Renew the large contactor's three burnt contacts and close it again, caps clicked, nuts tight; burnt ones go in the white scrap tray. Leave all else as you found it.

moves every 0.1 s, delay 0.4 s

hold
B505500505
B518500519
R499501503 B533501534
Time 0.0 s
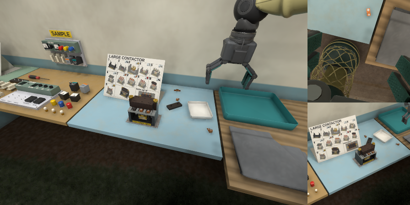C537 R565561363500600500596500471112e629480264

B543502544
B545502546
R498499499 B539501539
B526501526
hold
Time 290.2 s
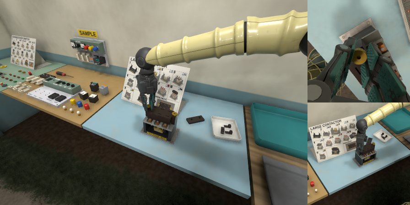C537 R493605387500600500595500530020e591512326

R500500500500524500500e492489495
R500500500500519500500
R500500500500512499500
R500500500500509500500e498497499
R500500500500508500500
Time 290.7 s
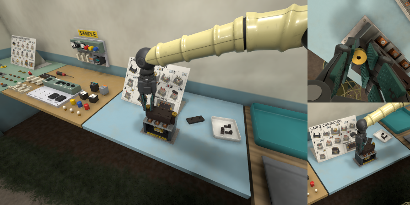C537 R493605387500600500600500498020e588508325

R500500500500508500500
R500500500500510500500
R500500500500516500500e494493496
R500500500500522500500
R500500500501525500500e491489494
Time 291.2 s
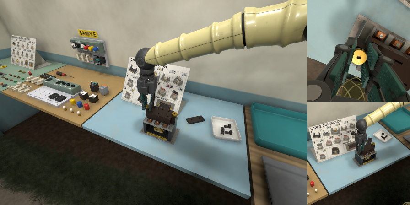C537 R493605387500600499596500474020e586505323

R500500500501525500500
R500500500501518500500
R500500500501512500500
R500500500501510500500
R500500500501510499500e496496498
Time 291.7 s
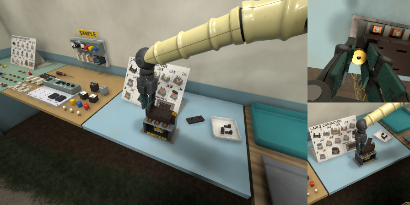C537 R493605387500600499583499444020e582501321

R500500500501510499500
R500500500500509500500
R500500500500509500500
R500500500501509500500
R500500500501508500500
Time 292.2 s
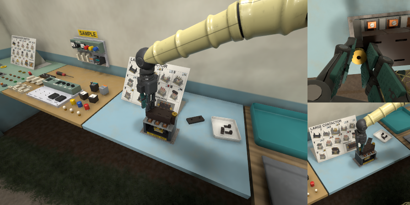C537 R493605387500600499567499426020e579498320

R500500500500508500500
R500500500501509500500
R500500500501510500500
R500500500501516500500e493494496
R500500500501521500500
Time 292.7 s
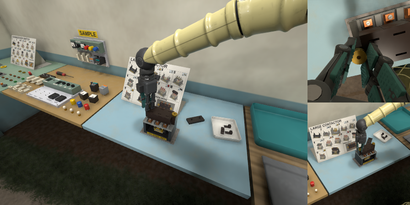C537 R493605387500600499554499416020e577495318

R500500500501518500500
R500500500501512499500
R500500500500509499500
R500499500500509500500
R500499500500509500500
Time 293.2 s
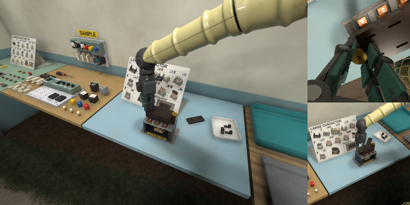C537 R493605387500600499531499405020e573492316

R500499500500510500500e497497498
R500499500501516500500
R500499500501522500500
R500499500501525500500e485491492
R500499500501525500500
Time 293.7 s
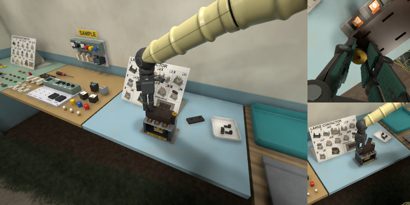C537 R493605387501600499513499401020e569489314

R500499500501519500500
R500499500501513500500
R500499500500510500500
R500499500500510500500
R500499500501510500500e494497497
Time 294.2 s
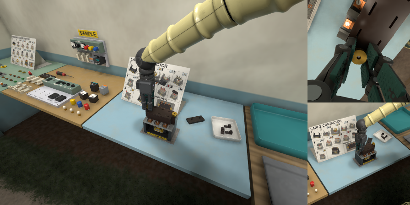C537 R493605387500600499476499403020e563486311

R500499500501509500500
R500499500501506500500
hold
hold
R500499500500502500540
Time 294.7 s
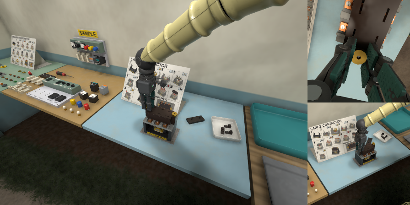C537 R494605387500600499458499409020e560484310

R500499500500502500540
R500499500501502500540
R499499497500501500540
R499499498500500500540
R500501500500500500538
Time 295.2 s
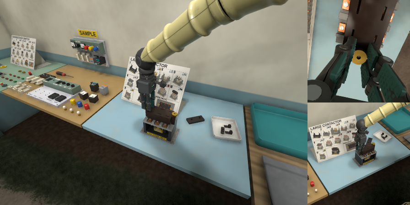C537 R493605387500600499455499411021e559483309

R500501501
hold
R499498499
R500496500
R500489500
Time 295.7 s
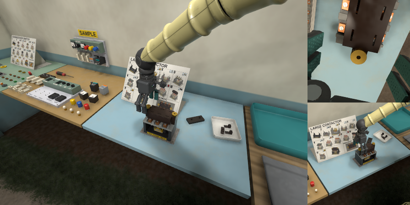C537 R494605387500600500454500411112e558483309

R500479499e504492492
R503468496e508487486
R507461491e512483480
R514461482e518480473
R521466471500500500500e524478466
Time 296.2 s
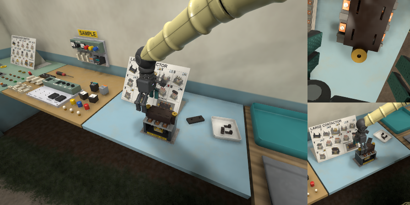C537 R493603387500600500453500411112e558482308

R527475463e529478463
R531486459e530480463
R530494461e528484467
R525498467e523489473
R517500477e516493481
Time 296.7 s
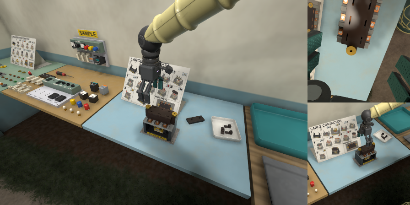C537 R499584379500600500453500411112e567472295

R510501487e509497490
R504501495e504499497
hold
R500500500500500500500
hold
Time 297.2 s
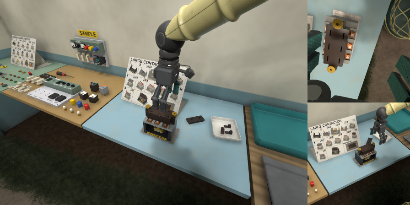C537 R513580360500600501454501411112e580464279

hold
hold
hold
hold
hold
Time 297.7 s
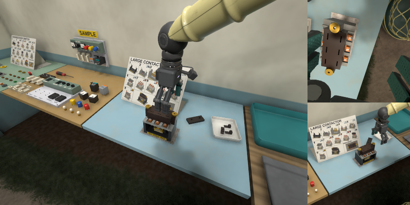C537 R515580359500600500454500411112e581464277

hold
hold
hold
hold
hold
